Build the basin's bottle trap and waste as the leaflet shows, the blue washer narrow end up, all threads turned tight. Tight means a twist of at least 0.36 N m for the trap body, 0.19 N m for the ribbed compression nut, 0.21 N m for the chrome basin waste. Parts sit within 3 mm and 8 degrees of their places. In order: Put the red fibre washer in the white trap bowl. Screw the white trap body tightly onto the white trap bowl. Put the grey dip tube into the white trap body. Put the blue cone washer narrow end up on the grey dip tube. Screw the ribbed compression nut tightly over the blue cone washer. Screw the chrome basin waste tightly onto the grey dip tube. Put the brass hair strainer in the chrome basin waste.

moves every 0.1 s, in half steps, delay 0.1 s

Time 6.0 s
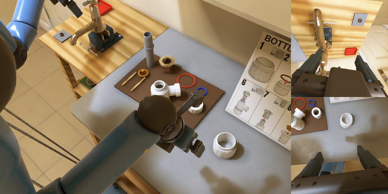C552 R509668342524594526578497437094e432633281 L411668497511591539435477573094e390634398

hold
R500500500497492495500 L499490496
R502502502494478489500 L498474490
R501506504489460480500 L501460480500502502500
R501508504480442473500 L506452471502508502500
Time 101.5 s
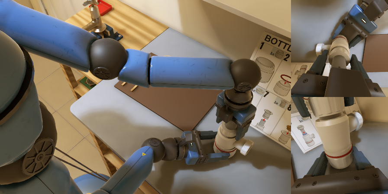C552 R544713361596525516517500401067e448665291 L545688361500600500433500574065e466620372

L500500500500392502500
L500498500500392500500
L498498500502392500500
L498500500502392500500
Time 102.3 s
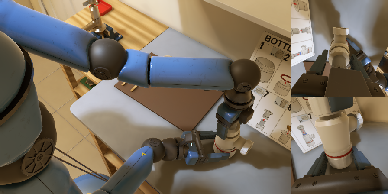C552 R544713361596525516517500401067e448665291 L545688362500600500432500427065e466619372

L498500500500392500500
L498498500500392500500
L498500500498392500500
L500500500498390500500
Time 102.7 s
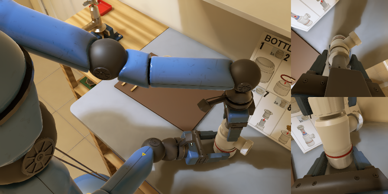C552 R544713361596525516517500401067e448665291 L545688361500600500508500400065e466619372

L500500500500390502500
L500498500500392502500
L500498500500392500500
L500498500500392500500
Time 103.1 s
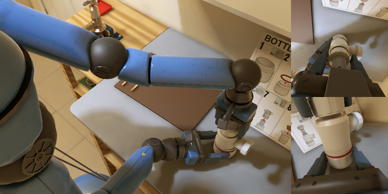C552 R544713361596525516517500401067e448665291 L545688361500600500579500439065e466619372

L498500500500392500500
L498500500500394500500
L500500500500414500500
L500498500500440500477
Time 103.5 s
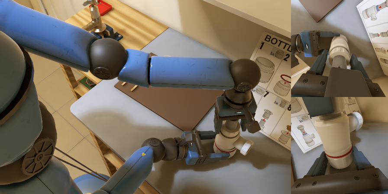C552 R544713361596525516517500401067e448665291 L545688362500600500599500516065e466619372

L500498500500468500500
hold
hold
hold
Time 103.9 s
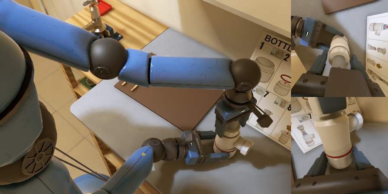C552 R544713361596525516517500401067e448665291 L545688362500600500590500543060e466619372

hold
hold
hold
L498500500500526500500
L498500500500556500500
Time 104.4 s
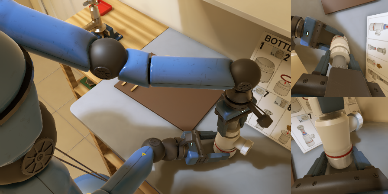C552 R544713361596525516516500401067e448665291 L545688362500600500591500541050e466619372

L498500500500580500500
L500500500500596500500
L500500500500602500500
L500500500500602500500
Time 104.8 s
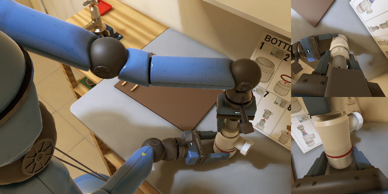C552 R544713361596525516516500401067e448665291 L545688361499600499598500478050e466618372

L500500500500604500500
L500500500500604500500
L498500500500604498500
L498500498500604498500
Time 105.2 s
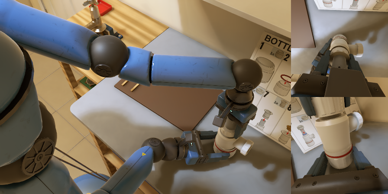C552 R544713361596525516516500401067e448665291 L545688362499600500553500415050e467617372

L498500498500604500500
L500500500500604500500
L500500500500604500500
L498500500500604500500
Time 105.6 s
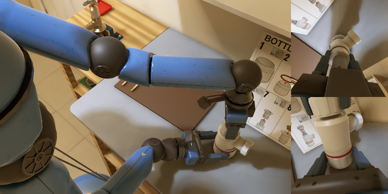C552 R544713361596524516516500401067e448665291 L545688361499600501477500403050e467618372

L498500500500606500500
L498500500500604500500
L498500500500604500500
L498500500500604500500
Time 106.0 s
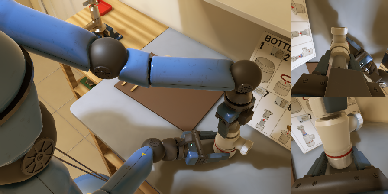C552 R544713361596524516516500401067e448665291 L545688362499600501414500448050e466618371

L500500500500604500500
L500500500498602500500
L500500500498592500500
L498500500500578500500
